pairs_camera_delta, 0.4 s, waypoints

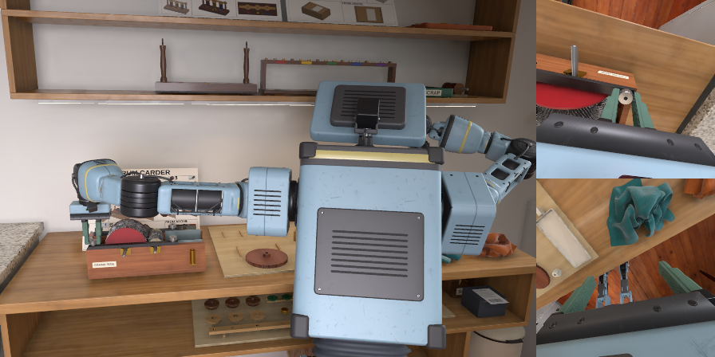R 486 30 1505, -2 97 24, 99 5 -9, 110. L -537 189 1385, -3 97 24, -98 2 -20, 23. Base. Camera 654, 2 -97 -24

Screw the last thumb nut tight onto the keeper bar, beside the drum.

R: position x=+0 y=+0 z=+0 | L: position x=-1 y=+0 z=+0 rotation rx=-1.5 ry=+49.5 rz=+12.3 grip=-4 | base forward=+0 left=+0 turn_left=+0.0
